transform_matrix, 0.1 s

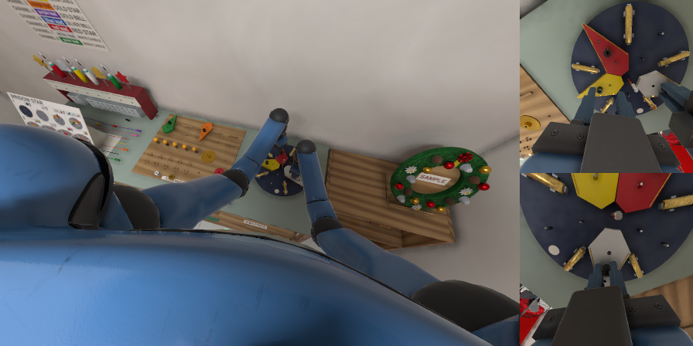R 527 -46 69, 0 0 -100, 96 -29 0, 16. L 600 81 127, 0 0 -100, -56 -83 0, 38. Base. Camera 91 17 880, 44 12 -89, 27 -96 0
right matrix: 0.292 0.956 0.004 0.527 0.956 -0.292 0.003 -0.046 0.004 0.003 -1.000 0.069; gripper: 0.016
left matrix: 0.829 -0.559 0.003 0.600 -0.559 -0.829 -0.001 0.081 0.003 -0.001 -1.000 0.127; gripper: 0.038
base: 0.000 0.000 0.000

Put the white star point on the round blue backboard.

right matrix: 0.292 0.956 0.004 0.527 0.956 -0.292 0.003 -0.045 0.004 0.003 -1.000 0.066; gripper: 0.000
left matrix: 0.828 -0.560 0.003 0.601 -0.560 -0.828 -0.002 0.081 0.004 0.000 -1.000 0.126
